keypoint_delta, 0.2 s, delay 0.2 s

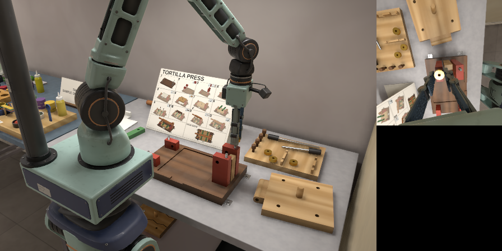R 154 474 854, 0 100 0, -37 0 -93, 28. Base. Camera 1500, 0 45 89, 100 0 0

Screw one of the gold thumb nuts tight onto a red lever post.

R500509500490500475510500525 B500500500
